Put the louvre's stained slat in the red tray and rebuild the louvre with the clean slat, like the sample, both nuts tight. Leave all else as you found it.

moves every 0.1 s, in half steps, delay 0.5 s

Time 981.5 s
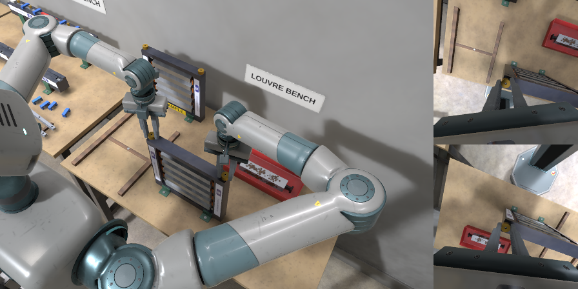C552 R513714388500600500410500543024e567634324 L450714427500600500597500477025e374643464

hold
hold
R500498497500512500500
hold
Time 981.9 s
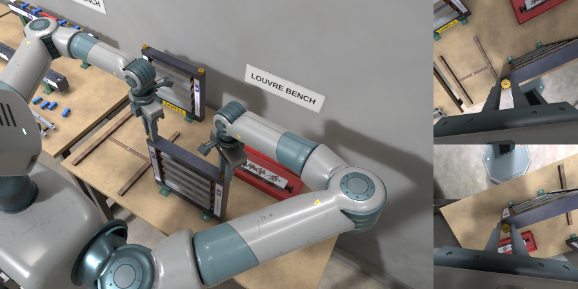C552 R513714388500600500455500589025e567633324 L450714427500600500562500422025e374645464

hold
R500498497500510500526 L496500499500506500526
hold
hold
hold
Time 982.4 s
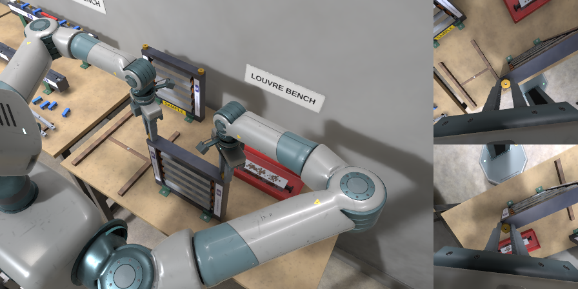C552 R513714388500600500459500591024e567633324 L450714427500600500557500418024e374645464

R499490499 L500490497
R497476500 L499476499
R503452494 L492450500e491468498
R510424482e499460472 L479422505e476450494
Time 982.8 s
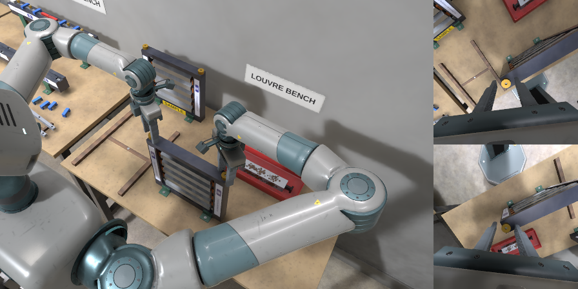C552 R513714387500600500462500592050e567633323 L450714427500600500556500417050e374646464

R524412470 L461412510
R533420457 L445420513
R533444457 L445444513
R525468469 L461468510
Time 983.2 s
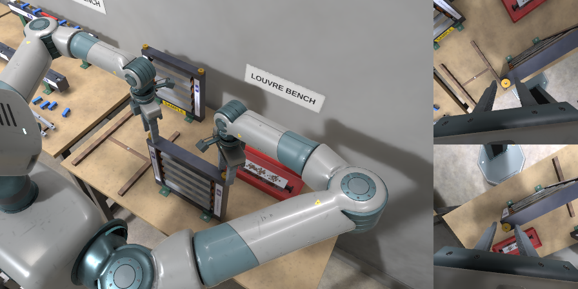C552 R513711387500600500463500593050e567631323 L450711427500600500555500416050e373644464

L479486508
hold
R501498499
L497498497
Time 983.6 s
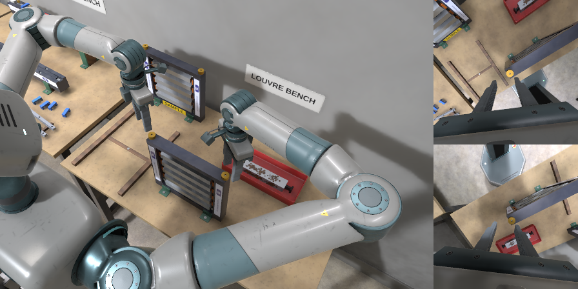C552 R517699383500600501463499593050e567626316 L444699429500600500555500417050e367637463

hold
hold
hold
hold
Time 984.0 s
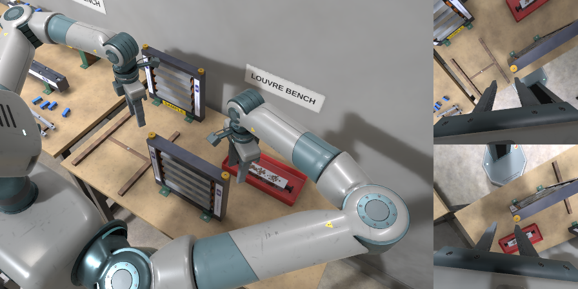C552 R520697380500600500463499593050e568626310 L440696431500600500555500417050e362635463

hold
hold
hold
hold
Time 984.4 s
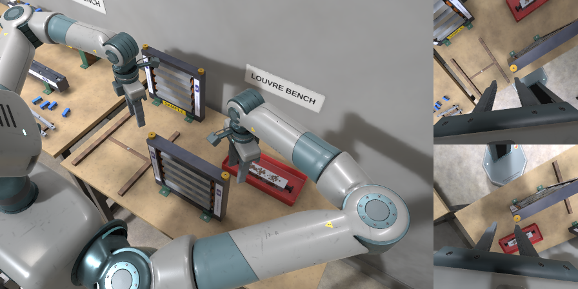C552 R520696380500600500463500593050e568626310 L440696430500600500555500416050e362635463

hold
hold
hold
hold
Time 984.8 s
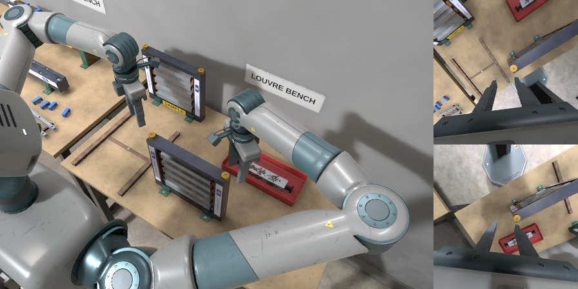C552 R520696380500600500463500593050e568626310 L440696431500600500555500417050e362635463

hold
hold
hold
hold
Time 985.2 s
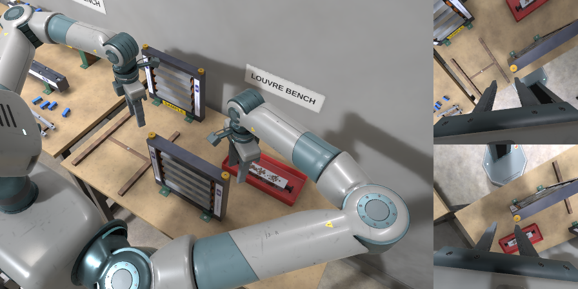C552 R520696380500600500463500593050e568626310 L440696430500600500555500417050e362635463

done
